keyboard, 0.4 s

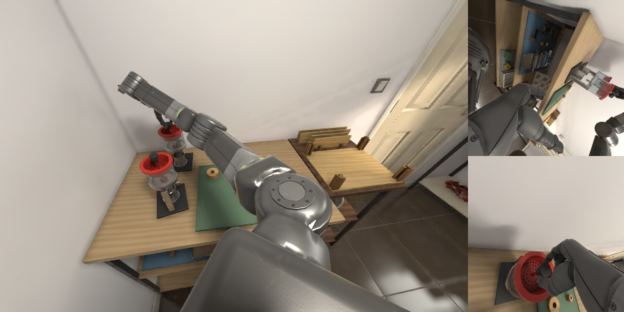R -306 359 652, -1 100 0, 40 0 92, 12, tips 14 28 124, 17 65 125, 6 44 64, -10 42 57, -22 41 51. L -259 531 -5, 45 -42 79, 8 -86 -50, 96, tips 15 12 123, 21 -106 124, 4 -106 125, -13 -107 122, -28 -104 102. Base. Head -63 41. Camera 1481, 0 65 76, 100 0 0

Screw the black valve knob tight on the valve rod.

R> a1 r9 w1 thumb -5 -28 9 index -3 28 10 L> a1
